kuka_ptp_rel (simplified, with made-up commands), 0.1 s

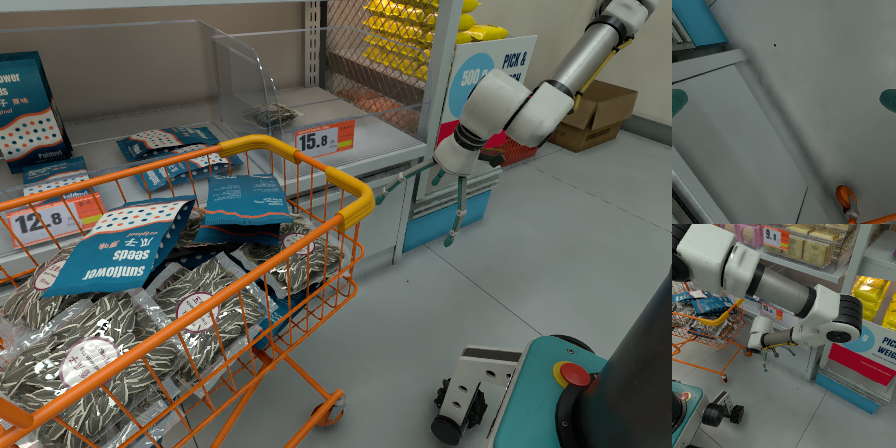R joints 42 72 -91 121 -1 -57 -10, 434 -348 360, 35 -13 -93, -12 97 -19, 175, tips 0 -96 199, 83 48 199, -84 48 199. Torso joints 108. Base. Camera 175 374 835, 45 -68 -58, -81 -58 5

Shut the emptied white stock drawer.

END
